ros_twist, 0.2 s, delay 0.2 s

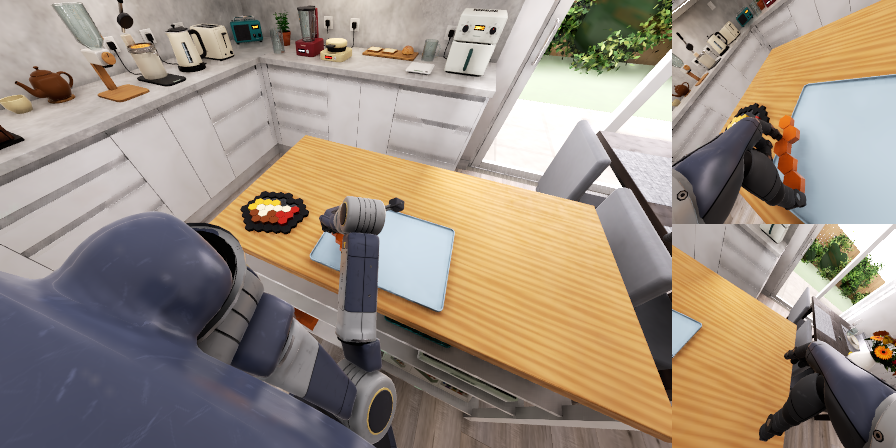R 514 -269 1156, 0 0 -100, 100 0 0, 96, tips 15 -12 123, 21 106 124, 4 106 125, -13 107 122, -28 104 102. L 416 251 932, 1 0 -100, -52 -85 0, 58, tips 15 3 124, 15 -95 125, 6 -45 63, -10 -42 56, -22 -42 51. Base. Head 35 50. Camera 96 44 1435, 53 38 -76, 58 -82 0

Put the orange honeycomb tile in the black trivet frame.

right_twist: {linear: {x: 0.000, y: 0.000, z: 0.000}, angular: {x: 0.00, y: 0.00, z: 0.00}}
right_gripper: {position: 0.096}
right_thumb: {thumb_x: 0.000, thumb_y: 0.000, thumb_z: 0.000}
right_index: {index_x: 0.000, index_y: 0.000, index_z: 0.000}
right_middle: {middle_x: 0.000, middle_y: 0.000, middle_z: 0.000}
right_ring: {ring_x: 0.000, ring_y: 0.000, ring_z: 0.000}
right_little: {little_x: 0.000, little_y: 0.000, little_z: 0.000}
left_twist: {linear: {x: 0.017, y: 0.166, z: -0.001}, angular: {x: -0.05, y: 0.00, z: -1.03}}
left_gripper: {position: 0.043}
left_thumb: {thumb_x: 0.000, thumb_y: 0.000, thumb_z: 0.000}
left_index: {index_x: 0.000, index_y: 0.000, index_z: 0.000}
left_middle: {middle_x: 0.000, middle_y: 0.000, middle_z: 0.000}
left_ring: {ring_x: 0.000, ring_y: 0.000, ring_z: 0.000}
left_little: {little_x: 0.000, little_y: 0.000, little_z: 0.000}
cmd_vel: {linear: {x: 0.000, y: 0.000}, angular: {z: 0.00}}
head: {pan: 0.00, tilt: 0.00}
